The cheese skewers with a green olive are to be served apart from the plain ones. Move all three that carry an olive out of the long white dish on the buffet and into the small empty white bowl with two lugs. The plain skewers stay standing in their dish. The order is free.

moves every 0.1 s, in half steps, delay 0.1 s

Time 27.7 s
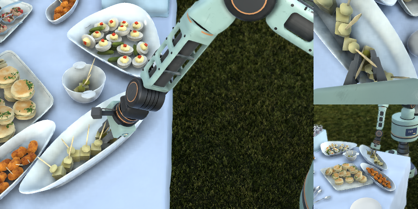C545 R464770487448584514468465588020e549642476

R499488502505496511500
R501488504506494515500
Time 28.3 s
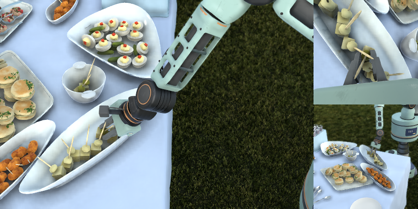C545 R464766488436575515469457585020e559646495

R505454548488512494500
R502456561482518486500
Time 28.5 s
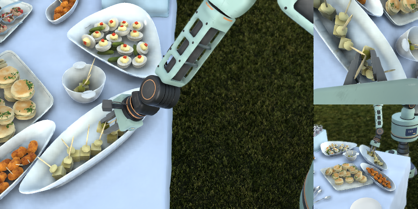C545 R465763491435575515471458586020e561645496

R497458568479520482500
R490460572479522482500
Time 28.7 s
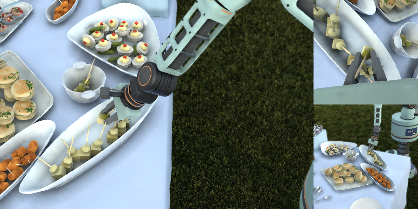C545 R465760496440579514474464589020e561640493

R484460572480520486500e442470372
R480458572483520488500e446494391
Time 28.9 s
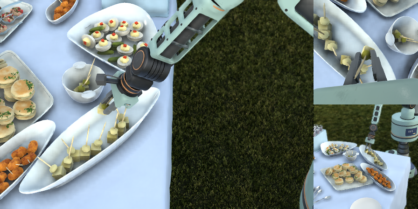C545 R464756504446583512479473594020e554633478

R481460588482522486500e455522430
R484462606480526484500
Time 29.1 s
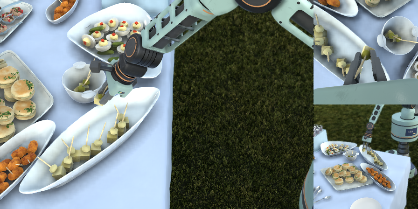C545 R462752511450586511484479596020e550634471

R481472613482524486500
R482484607485520489500
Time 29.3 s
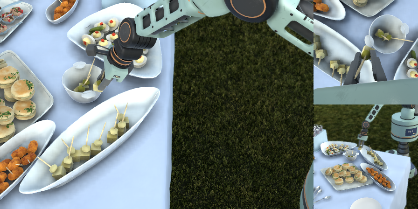C545 R461750519454588510489484598020e549636470

R486500590488516493500
R492512574
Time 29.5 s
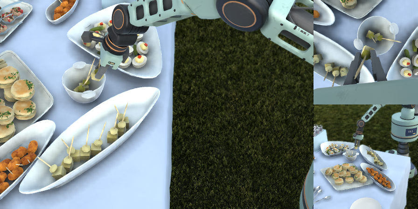C545 R459749530458590508496489599020e546646473

R497518550496506499500
R502518534
